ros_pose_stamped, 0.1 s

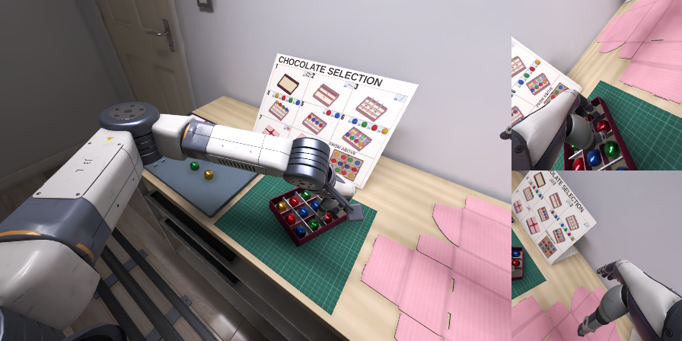R 476 -319 272, 0 0 -100, 100 0 0, 96, tips 15 -12 123, 21 106 124, 4 106 125, -13 107 122, -28 104 102. L 469 -75 38, -1 1 -100, -69 72 1, 16, tips 16 -25 124, 15 -67 126, 7 -44 65, -10 -42 58, -22 -40 52. Base. Head 15 44. Camera 129 22 478, 69 19 -70, 26 -96 0
right_pose: {position: {x: 0.4763, y: -0.3187, z: 0.2719}, orientation: {x: -0.707, y: -0.707, z: 0.000, w: 0.000}}
right_gripper: {position: 0.0960}
right_thumb: {thumb_x: 0.0150, thumb_y: -0.0120, thumb_z: 0.1231}
right_index: {index_x: 0.0211, index_y: 0.1056, index_z: 0.1242}
right_middle: {middle_x: 0.0040, middle_y: 0.1063, middle_z: 0.1253}
right_ring: {ring_x: -0.0125, ring_y: 0.1067, ring_z: 0.1216}
right_little: {little_x: -0.0281, little_y: 0.1044, little_z: 0.1022}
left_pose: {position: {x: 0.4685, y: -0.0750, z: 0.0383}, orientation: {x: 0.371, y: -0.929, z: -0.006, w: 0.001}}
left_gripper: {position: 0.0158}
left_thumb: {thumb_x: 0.0156, thumb_y: -0.0248, thumb_z: 0.1243}
left_index: {index_x: 0.0150, index_y: -0.0673, index_z: 0.1256}
left_middle: {middle_x: 0.0069, middle_y: -0.0438, middle_z: 0.0645}
left_ring: {ring_x: -0.0102, ring_y: -0.0418, ring_z: 0.0578}
left_little: {little_x: -0.0217, little_y: -0.0405, little_z: 0.0522}
base: {forward: 0.0000, left: 0.0000, turn_left: 0.000}
head: {pan: 0.268, tilt: 0.773}

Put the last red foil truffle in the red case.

right_pose: {position: {x: 0.4764, y: -0.3186, z: 0.2718}, orientation: {x: -0.707, y: -0.707, z: 0.000, w: 0.000}}
left_pose: {position: {x: 0.4698, y: -0.0704, z: 0.0528}, orientation: {x: 0.369, y: -0.929, z: -0.006, w: 0.001}}
left_gripper: {position: 0.0160}
left_thumb: {thumb_x: 0.0161, thumb_y: -0.0257, thumb_z: 0.1243}
left_index: {index_x: 0.0150, index_y: -0.0710, index_z: 0.1257}
left_middle: {middle_x: 0.0069, middle_y: -0.0438, middle_z: 0.0655}
left_ring: {ring_x: -0.0103, ring_y: -0.0419, ring_z: 0.0577}
left_little: {little_x: -0.0214, little_y: -0.0406, little_z: 0.0526}
base: {forward: 0.0000, left: -0.0001, turn_left: 0.000}
